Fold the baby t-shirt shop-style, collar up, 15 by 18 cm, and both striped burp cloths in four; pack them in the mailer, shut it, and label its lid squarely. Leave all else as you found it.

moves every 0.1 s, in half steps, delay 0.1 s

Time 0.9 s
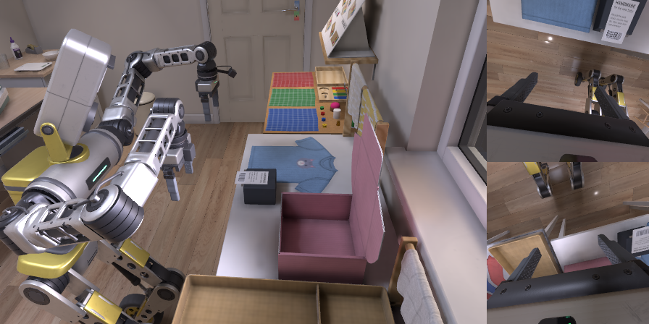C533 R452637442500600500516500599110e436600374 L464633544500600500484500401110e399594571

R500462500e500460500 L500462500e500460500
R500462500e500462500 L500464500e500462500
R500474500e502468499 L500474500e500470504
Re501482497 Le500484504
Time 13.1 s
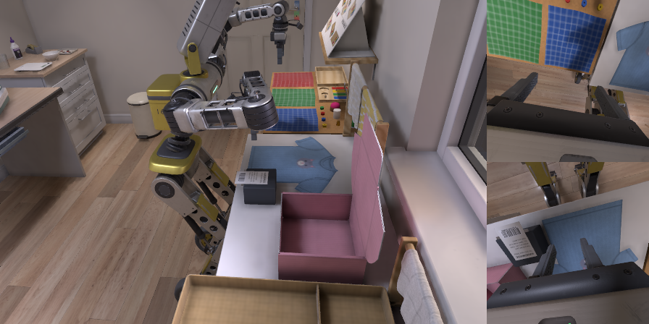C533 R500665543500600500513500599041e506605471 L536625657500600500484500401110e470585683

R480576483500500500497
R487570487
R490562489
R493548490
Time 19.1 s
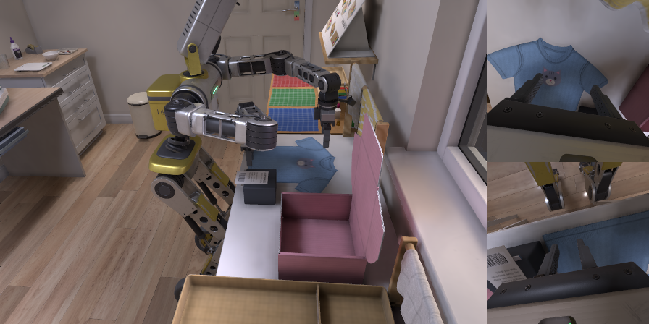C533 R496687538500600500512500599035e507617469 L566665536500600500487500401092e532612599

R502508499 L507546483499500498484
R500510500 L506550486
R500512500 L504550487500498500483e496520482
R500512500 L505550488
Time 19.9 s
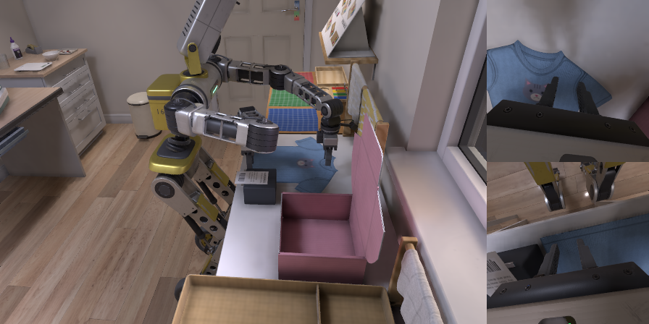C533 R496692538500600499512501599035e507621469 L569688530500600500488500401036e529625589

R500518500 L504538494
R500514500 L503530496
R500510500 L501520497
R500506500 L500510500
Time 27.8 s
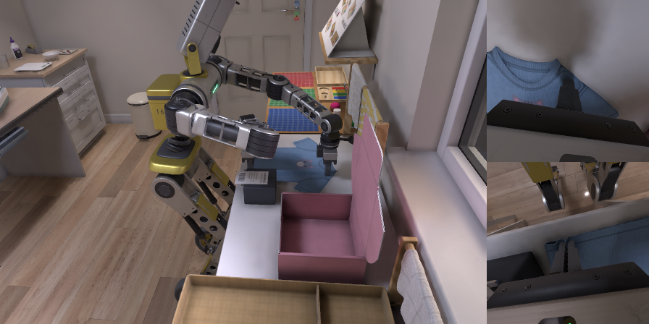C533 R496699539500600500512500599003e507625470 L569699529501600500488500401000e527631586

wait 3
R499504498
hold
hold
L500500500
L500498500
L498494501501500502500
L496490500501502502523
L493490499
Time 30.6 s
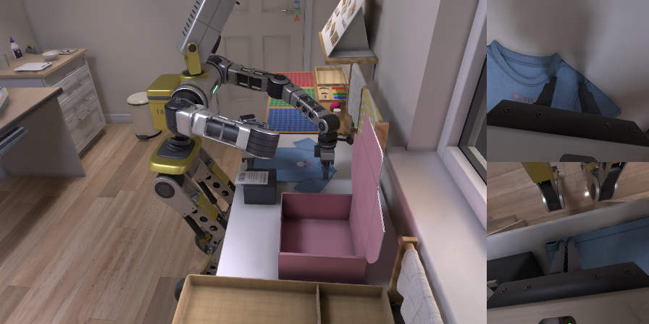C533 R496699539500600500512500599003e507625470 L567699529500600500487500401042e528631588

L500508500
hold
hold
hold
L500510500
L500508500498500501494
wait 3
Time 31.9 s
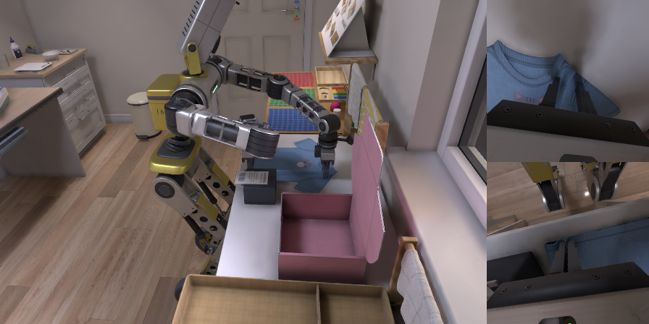C533 R496699539500600500512500599003e507625470 L567699529499600500487500401032e528631587

L500508500500500500495
hold
hold
hold
L500508500500500500494
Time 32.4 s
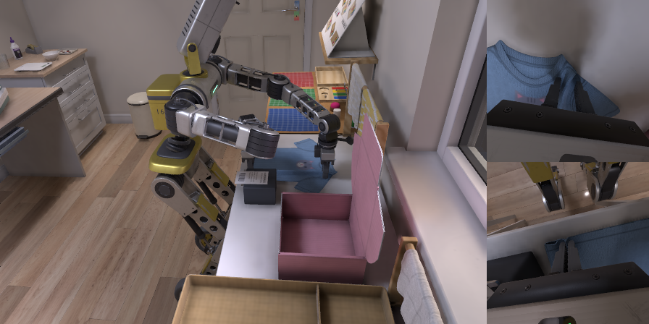C533 R496699539500600500512500599003e507625470 L567699529500600500487500401027e528631588

hold
hold
L498510501
L498508501498500501496
hold
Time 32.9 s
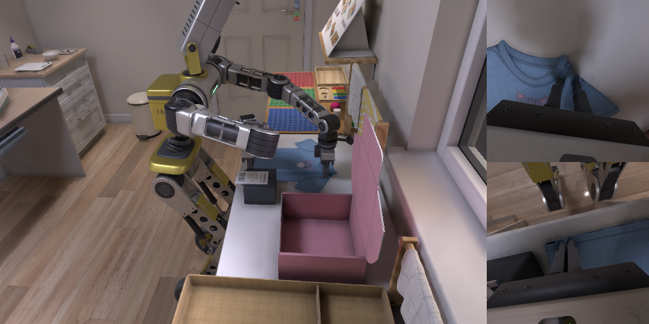C533 R496699539500600500512500599003e507625470 L567699529500600500487500401017e528631588

hold
hold
L500510500501500502491
L500510500501500502491
L499508498500500500495
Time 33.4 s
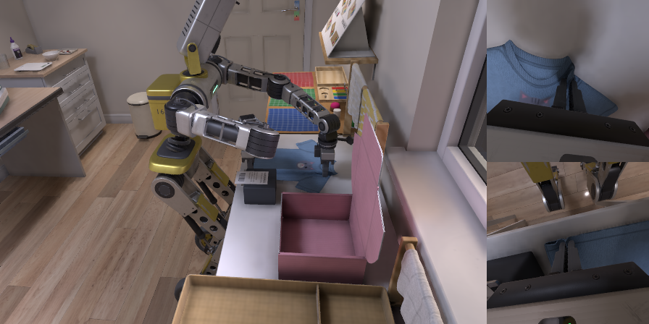C533 R496699539500600500512500599003e507625470 L567699529499600500487500401007e528631588

hold
L498510501
hold
hold
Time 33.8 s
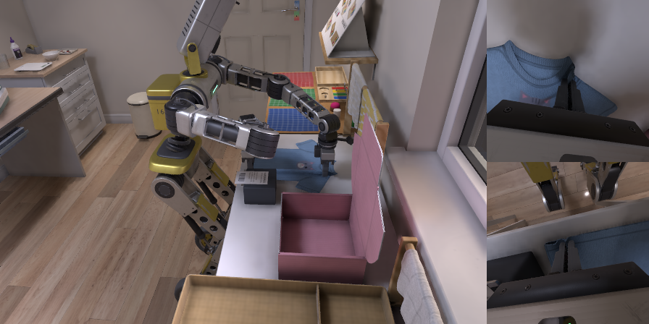C533 R496699539500600500512500599003e507625470 L567699529500600500487500401004e528631588

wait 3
R499498498 L500502500
R499490498498500501500 L499496498498500501500
R499480498496500502500 L499482498
R497472499 L500470500496500500500
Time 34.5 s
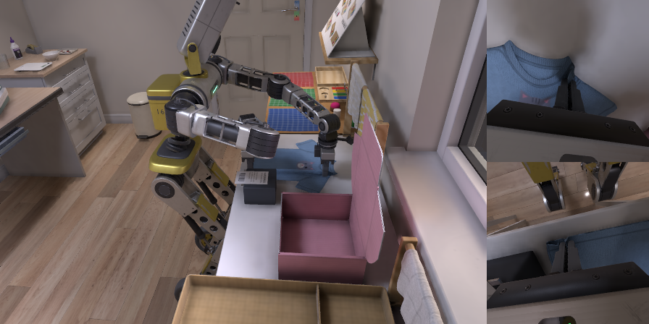C533 R496698538500600499512501599003e508624470 L567699529500600499487499401004e528630589

R496464497496500502500 L501462497496500500500
R498460496 L500458496496500500500
R498458496494500501500 L500456496495500498500
R497458495494500501500 L500458496495500498500
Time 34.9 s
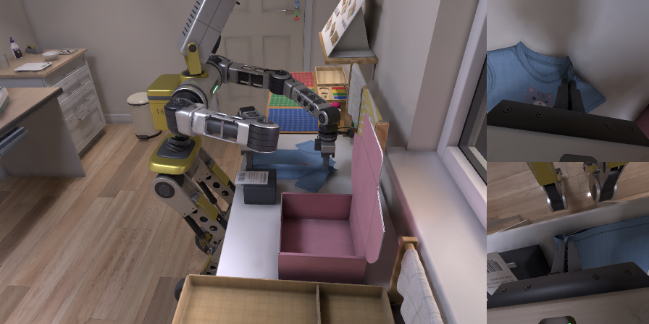C533 R495691538499600497512503599003e508620470 L567691528500600496487496401004e530627592

R496458493494500501500 L501458493493500499500
R496458491492500502500 L500458491493500499500
R498458492492500502500 L500456491492500497500
R497458490494500501500 L499458489492500497500e504472513
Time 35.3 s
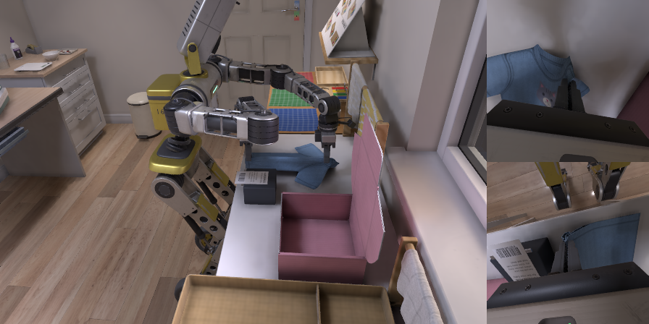C533 R495681536498600492512509599003e508613471 L567682527501600492487492401004e531623595

R496458488494500501500 L499458489492500497500e505474506
R497458486492500502500 L498458487493500499500
R498458487492500502500 L500458487493500499500
R498460487492500502500 L500458487492502497500
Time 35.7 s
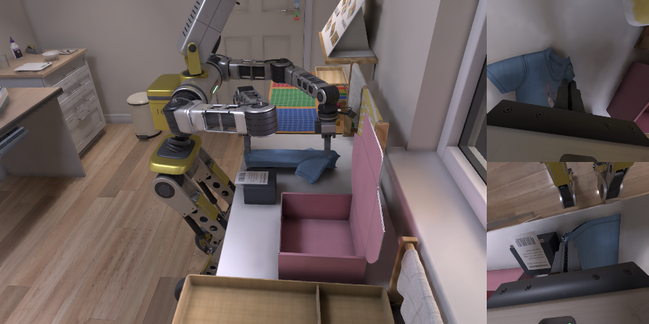C533 R494670533497599486512515598003e507605471 L567671524503599485487486402004e532617596

R496458487492500502500 L497458486492502497500
R496458488492500502500 L498458487492500497500
R498458487e487468497 L500458487493500499500
R498458487495500503500 L501456488493500499500
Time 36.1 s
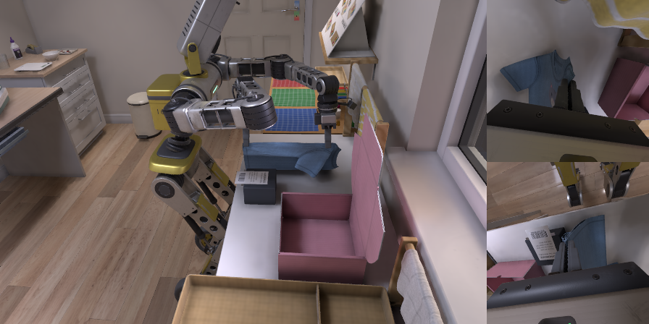C533 R494662531497598481512519597003e505601470 L566663522504598480486481403004e532614597

R496458488494500501500 L498458487493500499500
R497458490494502501500 L498458487493500499500
R497458490495502503500 L499458489493502499500
R496458488495500503500 L499458489495502498500
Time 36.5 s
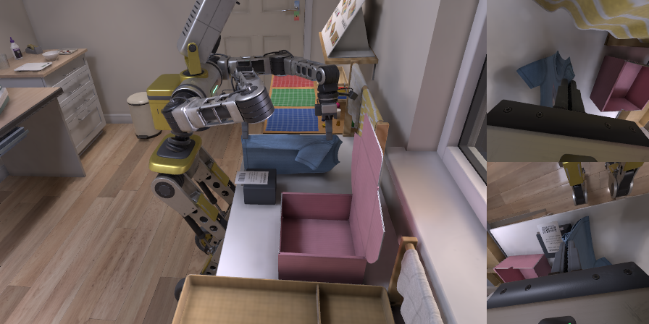C533 R493653529496597477512523596003e503595470 L566653519505597475486476404004e532610597

R496458488496498500500 L499458489495500498500
R496458488496500500500e479462497 L498456487493500499500e496474496
R498458487494500501500e472452498 L498458487493500499500
R497458490494500501500e476460496 L499456489493500499500
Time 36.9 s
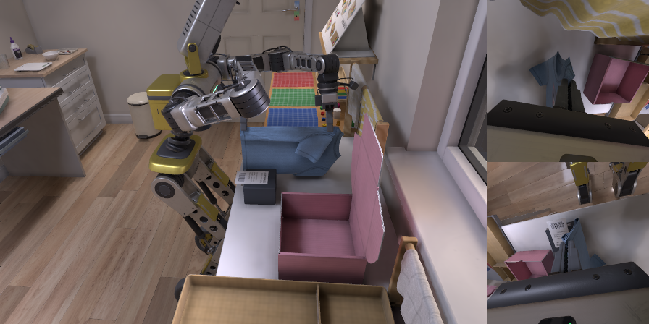C533 R492643526495596474512526596003e499589468 L566644516505596471485472405004e531606596

R497458490495500503500e474462497 L498456487493502499500
R498458487495500503500e468458498 L500458487495502498500
R496458488496500500500e465458497 L498458487495500498500
R496458488496500500500e464460500 L499458489493500499500
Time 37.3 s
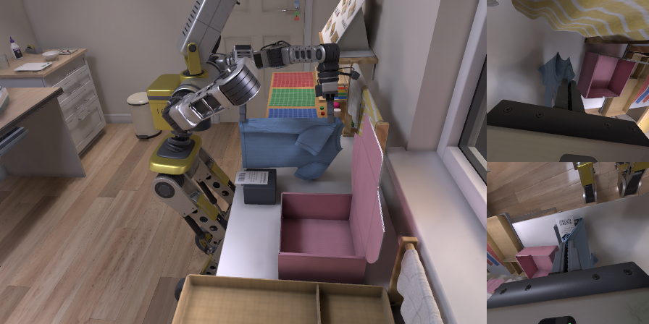C533 R492634524494595470512530595003e493579468 L565634514505594466484468407004e529601593

R497462490e463462503 L500462491493500499500
R498468492496500502500e468466503 L500468491
R499476494496500502500e479478504 L498476492497500499500
R499484494 L499482494497500499500
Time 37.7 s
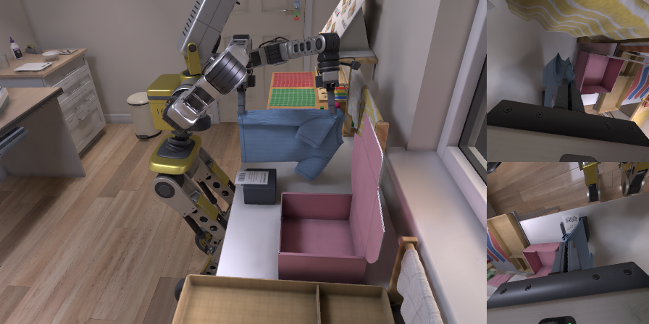C533 R491625521494594468512533594003e485571468 L565626512506593463484464408004e527597591

R499492498
hold
hold
R500500500
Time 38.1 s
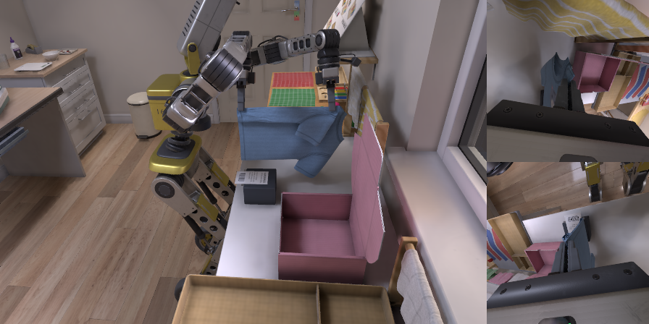C533 R491623521494594467511534594003e484570468 L565623511506592462484463408004e526596591

hold
hold
hold
hold
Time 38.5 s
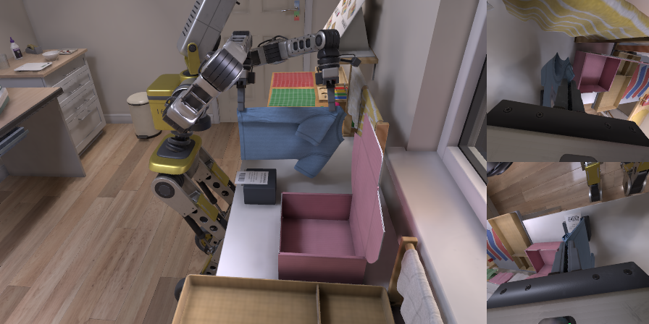C533 R491623521494594467511534594003e484570468 L565623511506592462484463408004e527596591

R500506500 L501506502
R498514501497500499500 L501514502
R500524504 L502522504
R502528508 L503526510502500499500
R501530511 L503530514504500498500
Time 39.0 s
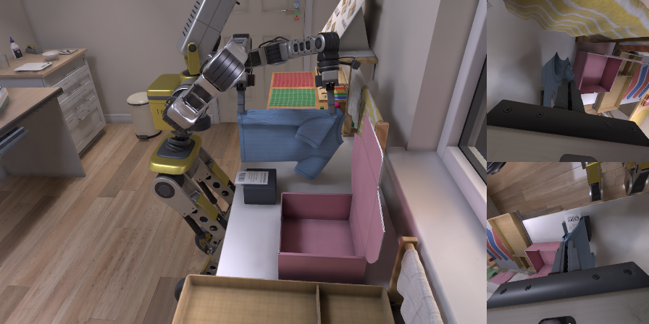C533 R491626521494594466512535593003e485570469 L565626511506592462484463408004e528598592

R502528517 L502528517
R502522526 L503520528
R504516534 L505516536501500502500
R505514536e517490538 L505516538
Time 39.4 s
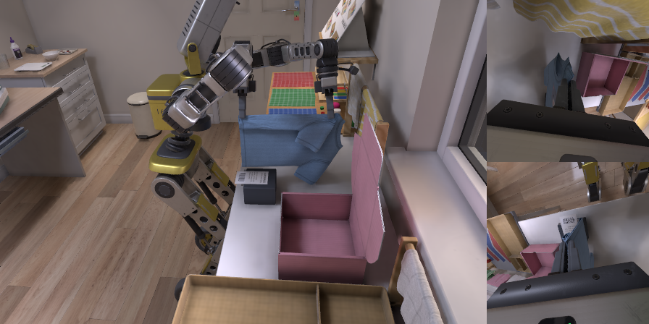C533 R492632526494594466512535593003e491571475 L565632517507593464484465408004e531602600

R505518536 L504516534501500502500
R504520534502500499500 L505520533501500502500
R503522532 L506522530504500503500
R504524530502500499500 L505524529
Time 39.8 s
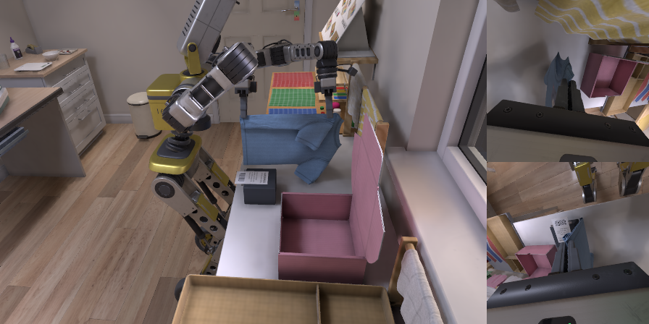C533 R493636534495594466512534593003e495571482 L566637525505593465484466407004e533605607

R504526530502500499500 L504526530503500501500
R504526530503500501500 L505526531501500502500
R505526527503500501500 L505528529501500502500e505510527
R505528527 L505530527504500503500
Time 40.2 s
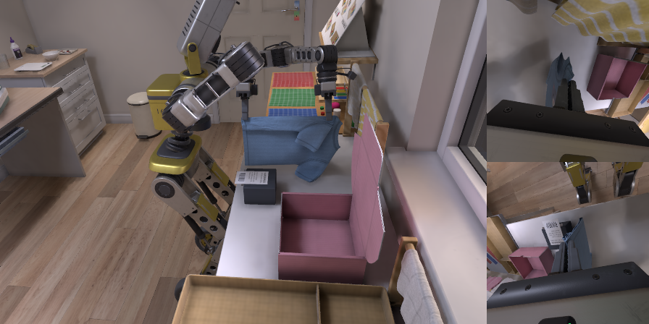C533 R494642540495594468512533594003e499572489 L567642531504594466485467407004e534608613

R503530528502500499500 L505528527
R503530528504500498500e510506529 L505528527
R505528527 L505530527501500502500
R505528527503500501500 L505530527504498503500
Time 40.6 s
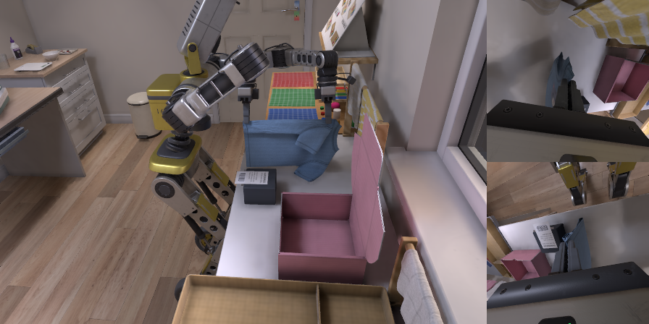C533 R495649546496595469512531594003e502574496 L568649537503595468485469406004e535611618

R504528530503500501500 L505528527
R503528528504500500500 L504528530503500501500
R503528528 L504526530503500501500
R505528527504500498500 L505526527503500501500
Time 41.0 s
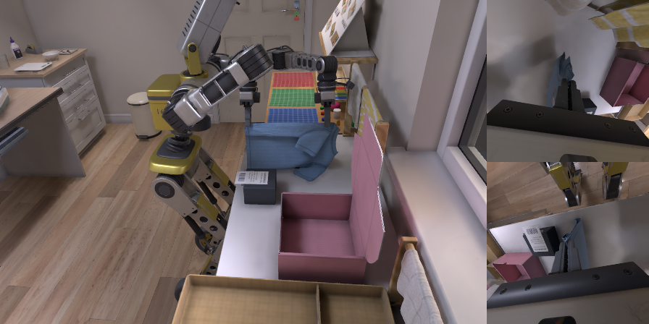C533 R496654552495596471512529595003e505577500 L569654542502595470486470406004e535614622

R504528530505500497500 L505528527503500501500
R504528530504500500500 L505528527503500501500
R505528527504500500500 L505528529504500500500e499504516
R505528527504500500500 L505528529504500500500
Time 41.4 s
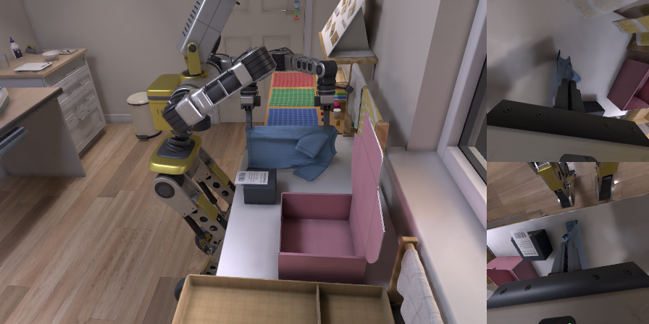C533 R497661558496596474512526596003e507580506 L570660549501596472486472405004e534617626

R503528528504500500500 L505528527503500501500
R503528528504500500500 L505530527503500501500
R503528528506500499500e504512525 L505528529503500501500
R503526528 L505526529503498501500
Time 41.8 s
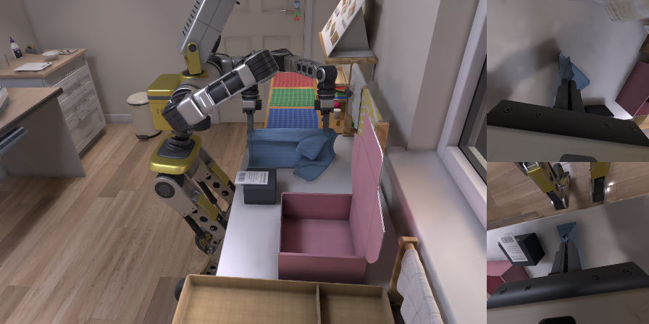C533 R498668565496597478512523597003e509585513 L571668555500597475486475404004e534620632

R505526529504500498500 L503528528504500500500
R505528529506500499500 L505528527504500500500
R503528528506500499500 L505528527
R503528528506500499500 L505528529503500501500
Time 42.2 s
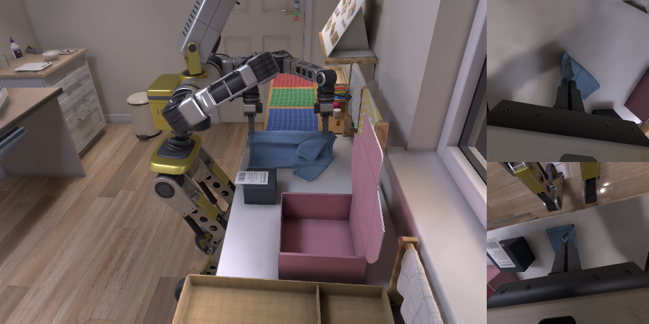C533 R499674571497598481512519597003e511588518 L572674562500597477487478403004e533622635

R503528528506500499500 L505528529
R505528527506500499500 L505528527
R503528528506500499500 L503528528501500502500
R503528528506500499500 L505526527
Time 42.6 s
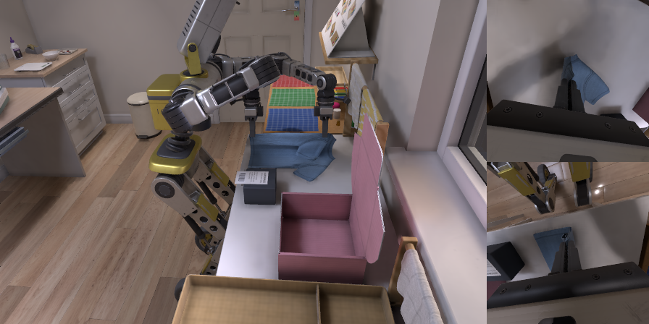C533 R500679576498599485512515598003e511592522 L573679567500598479487479403004e532625638

R505526527508500498500 L505526527
R505526527508500498500e507530510 L505528527
R503528528506500499500e511542508 L505528527499500503500
R503528528506500499500e512550505 L505528527
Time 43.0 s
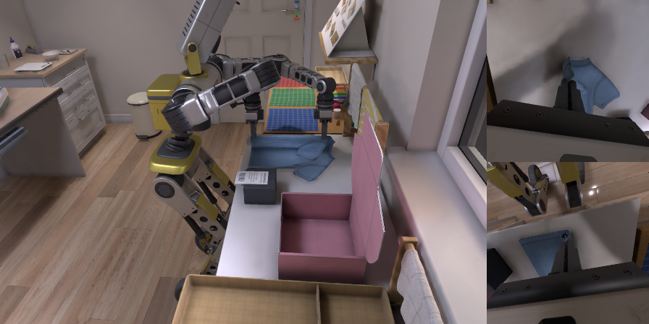C533 R500686583499600490513510599003e513600526 L574686574498598479487479403004e530628643

R505528527506500499500e510548502 L505528527
R505526527508500498500e508548503 L505526527e496502513
R503526528508500498500e506548504 L505526529e494504514
R502524526506500499500e504542503 L504524525501500502500
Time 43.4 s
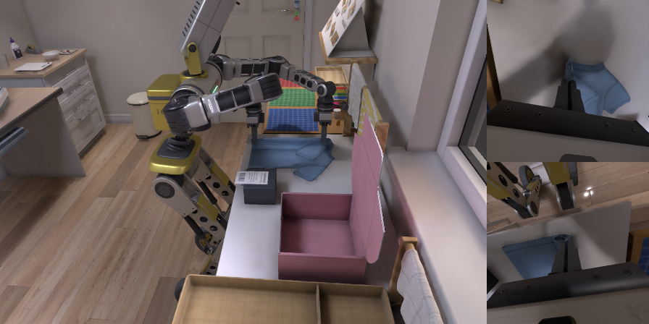C533 R501692588500600495513505599003e514608527 L574692579497598478487478403004e529629645

R504522521504500500500e501534506 L502522521
R503516514504500500500e502528499 L504514516
R501510511e502524499 L503510510
L500506504
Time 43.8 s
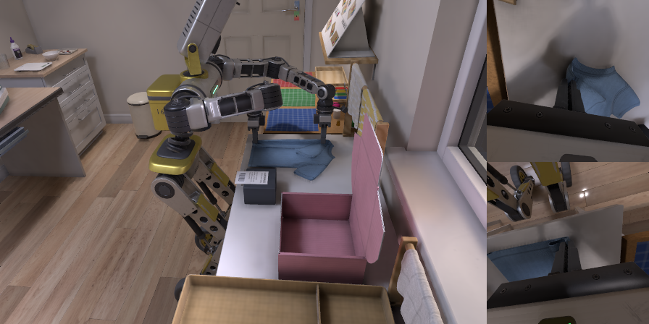C533 R502697593500600499513501599003e515617528 L575696584497598479487478403004e527631647

R499502503
hold
hold
hold
R500498500502500499517 L502498499500498500517
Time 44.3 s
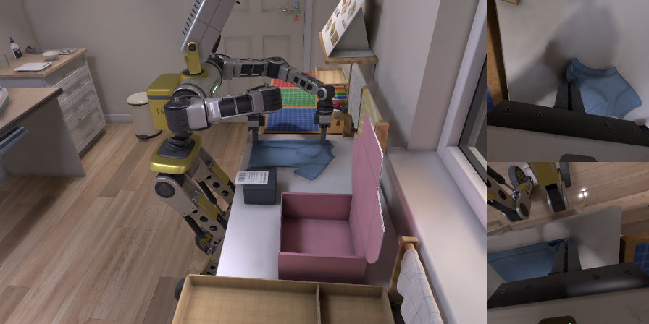C533 R502697594500600499513501599003e515618528 L575697585497598479487479403004e527631647

R500498500502500499530 L502498499500500500530
R500498500 L500498500
R500496500 L500496500500500500500
R500494500 L500494500
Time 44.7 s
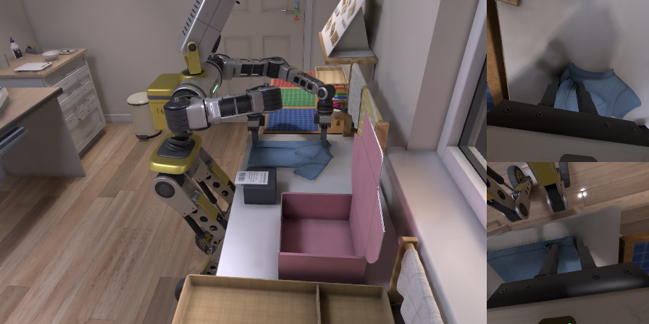C533 R502697594500600499513500599033e515617528 L575697585497598479487479403034e527631647

hold
R500498500 L500498500
hold
hold
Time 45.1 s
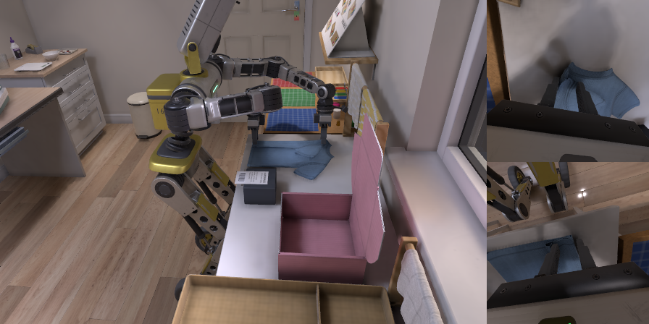C533 R502696594500600500513500599033e515617527 L575696585497598479488479403034e527631647

hold
R502490499 L499490503
R502478499500500500503 L499478507500500500503
R500466500 L500464509
R500458500501498502500 L500458509
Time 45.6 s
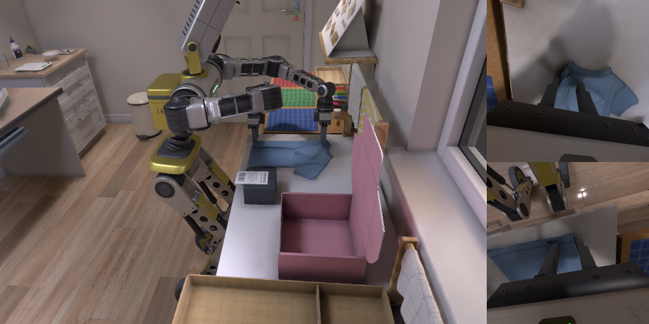C533 R502692594500600500513500599036e515615527 L575692586497598479488479403037e527629649

R501456497 L499456503503502501500
R499458494 L496456497506502499500
R496462484 L489456483510502497500
R495466473 L483460471513502498500
